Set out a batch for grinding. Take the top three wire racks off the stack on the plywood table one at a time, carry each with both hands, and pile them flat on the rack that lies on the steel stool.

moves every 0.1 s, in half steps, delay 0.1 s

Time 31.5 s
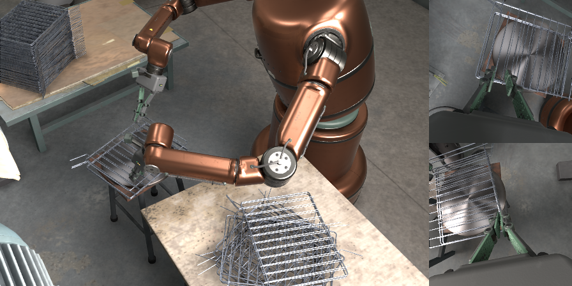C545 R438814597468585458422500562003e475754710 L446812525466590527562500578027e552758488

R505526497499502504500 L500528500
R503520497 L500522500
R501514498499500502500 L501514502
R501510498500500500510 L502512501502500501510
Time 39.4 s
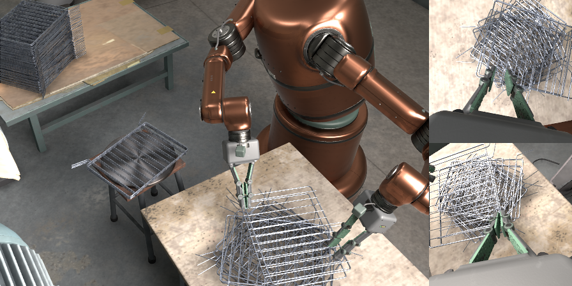C545 R531780475512582444403498476003e516730599 L592778437457589488477501597026e669747512

hold
R500496500498500499500
hold
hold
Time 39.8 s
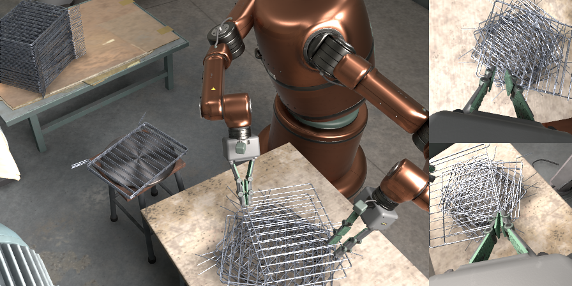C545 R531778475512582444403499476003e516728599 L592776437457589488477502597026e669745512

R493496509498502499500 L490496506
R483494518500504500500 L476494510500502500500
R466492534500506500500 L455492519500506500500
R449492548501510498500 L435490526500510500500
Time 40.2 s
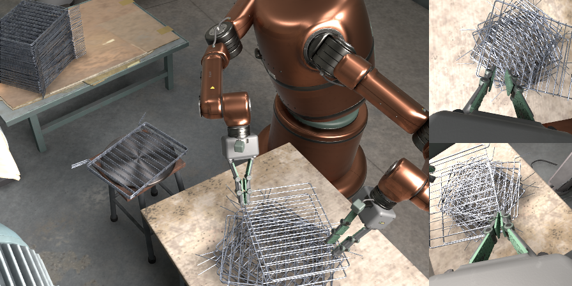C545 R529777476511582444403498478003e514729600 L589776438457589489478502597027e669745511

R432492564501512498500e420524559 L411490536500514500500
R417490577501516498500e412524569 L393490543500516500500
R408492585501518498500 L380490550500518500500
R407492590501520498500 L375490555500520500500
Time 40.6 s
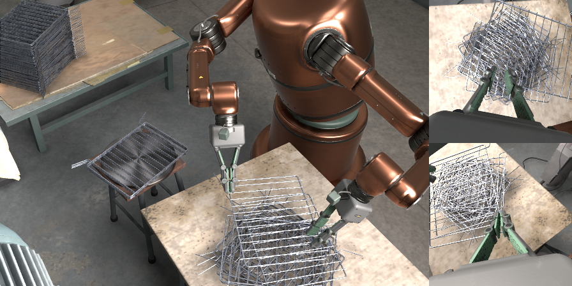C545 R517776487507582443401499486003e501732609 L574775444456590492485502599027e664744506

R406494592502518499500 L374492557500520500500e441498444
R406496594502518499500 L374492559499522502500
R408496593502518499500 L374496559501522502500
R410498593502520499500 L375496561501522502500
